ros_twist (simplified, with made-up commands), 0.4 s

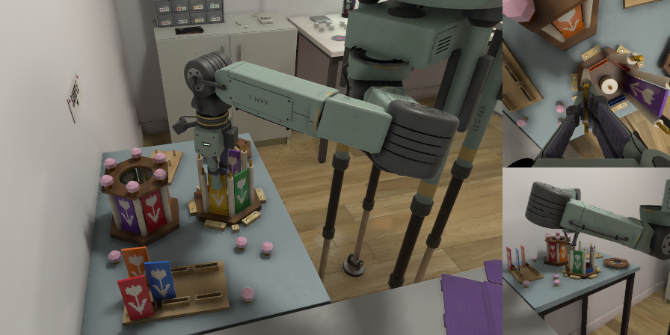R 593 -121 112, 0 -1 -100, -84 -55 0, 3. Base. Camera 958 420 617, -53 -61 -59, -76 66 -1

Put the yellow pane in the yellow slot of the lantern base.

twist: {linear: {x: 0.000, y: 0.000, z: -0.010}, angular: {x: 0.00, y: 0.00, z: 0.00}}
gripper: {position: 0.000}
cmd_vel: {linear: {x: 0.000, y: 0.000}, angular: {z: 0.000}}
